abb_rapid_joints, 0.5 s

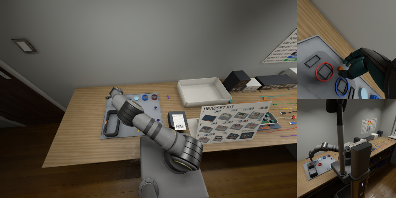R joints -58 69 -31 66 0 24 54, 556 342 821, 0 0 -100, 100 -2 0, 23, tips 13 22 105, 18 57 106, 3 57 105. Torso joints 576. Base. Head -5 55. Camera 12 154 1538, 57 -5 -82, -9 -100 0
MoveAbsJ [-58.2,68.6,-31.1,65.7,-0.4,24.3,53.7], vmax, fine, tool0;
g_MoveTo 22.7;
Set_thumb [12.7,21.7,104.6];
Set_index [17.6,56.9,105.5];
Set_middle [3.4,57.1,105.0];
Set_torso [576.4];
Set_base [0.0,0.0,0.0];
Set_head [-5.1,55.0];

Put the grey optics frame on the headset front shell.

MoveAbsJ [-57.8,71.2,-31.1,64.4,-0.2,23.2,54.5], vmax, fine, tool0;
Set_thumb [12.9,21.1,103.9];
Set_index [17.6,57.3,104.8];
Set_middle [3.2,57.7,105.2];
Set_base [0.0,0.1,0.0];
